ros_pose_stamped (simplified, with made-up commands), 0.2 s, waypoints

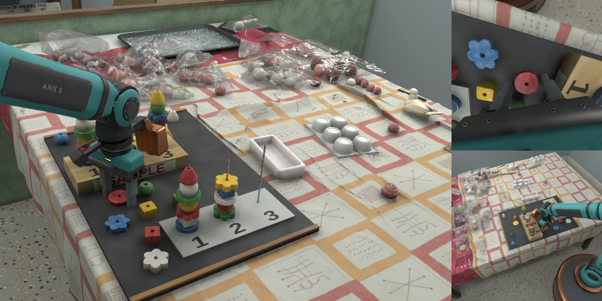R 419 330 21, 0 0 -100, -65 76 0, 58. Camera 337 -487 636, 31 80 -52, 94 -33 7
pose: {position: {x: 0.4192, y: 0.3303, z: 0.0214}, orientation: {x: -0.343, y: 0.939, z: 0.000, w: 0.001}}
gripper: {position: 0.0580}

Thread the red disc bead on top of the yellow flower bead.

pose: {position: {x: 0.4191, y: 0.3304, z: 0.0214}, orientation: {x: -0.345, y: 0.938, z: 0.001, w: 0.000}}
gripper: {position: 0.0380}
